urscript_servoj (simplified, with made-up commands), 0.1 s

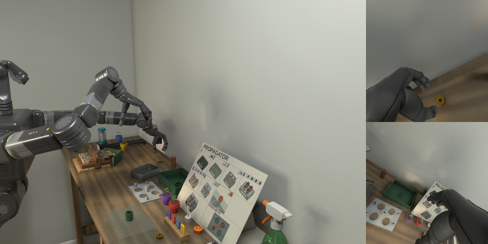R joints 108 34 -70 91 -105 96 -132, 526 -142 382, 0 0 -100, 100 9 0, 96, tips 15 -12 123, 21 106 124, 4 106 125, -13 107 122, -28 104 102. L joints 86 24 -89 38 63 -57 45, 723 312 84, -1 0 -100, -93 -38 1, 40, tips 15 -19 124, 24 -74 126, 6 -75 126, -10 -40 66, -22 -39 60. Torso joints 312. Base. Camera 365 -1448 713, 27 93 -25, 96 -28 -1
right: servoj([1.8872, 0.5997, -1.2156, 1.5911, -1.8287, 1.6739, -2.2963])
right: rq_move(0)
right: set_thumb([0.015, -0.012, 0.123])
right: set_index([0.021, 0.106, 0.124])
right: set_middle([0.004, 0.106, 0.125])
right: set_ring([-0.013, 0.107, 0.122])
right: set_little([-0.028, 0.104, 0.102])
left: servoj([1.4974, 0.4235, -1.5613, 0.6638, 1.1069, -0.9878, 0.7801])
left: rq_move(148)
left: set_thumb([0.015, -0.019, 0.124])
left: set_index([0.024, -0.074, 0.126])
left: set_middle([0.006, -0.075, 0.126])
left: set_ring([-0.010, -0.040, 0.066])
left: set_little([-0.022, -0.039, 0.060])
set_torso([0.312])
set_base([0.000, 0.000, 0.0000])

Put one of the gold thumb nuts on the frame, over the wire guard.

right: servoj([1.8881, 0.6003, -1.2147, 1.5928, -1.8276, 1.6749, -2.2951])
left: servoj([1.4755, 0.3959, -1.5596, 0.6088, 1.0962, -0.9529, 0.7726])
left: rq_move(147)
left: set_little([-0.021, -0.039, 0.060])
